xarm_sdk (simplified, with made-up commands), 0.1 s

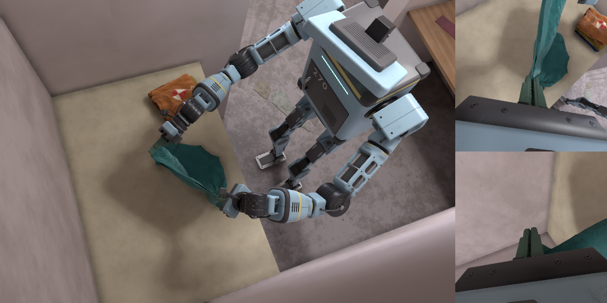R 775 -97 266, 91 29 -29, -28 -7 -96, 3. L 633 173 268, 29 -48 -83, -86 -51 0, 3. Base. Camera 909 436 1670, -26 -27 -93, -88 46 11
right.set_servo_cartesian([775.0, -96.6, 265.7, -106.9, 0.9, -72.6])
right.set_gripper_position(22)
left.set_servo_cartesian([633.0, 173.1, 267.5, -179.8, -34.3, -59.5])
left.set_gripper_position(22)
base.move(0.0, 0.0, 0.0)

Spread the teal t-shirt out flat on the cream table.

right.set_servo_cartesian([787.1, -90.7, 253.3, -107.4, 1.0, -71.1])
right.set_gripper_position(35)
left.set_servo_cartesian([644.8, 179.8, 255.7, -180.1, -33.5, -59.4])
left.set_gripper_position(41)
base.move(0.2, 0.0, 0.0)
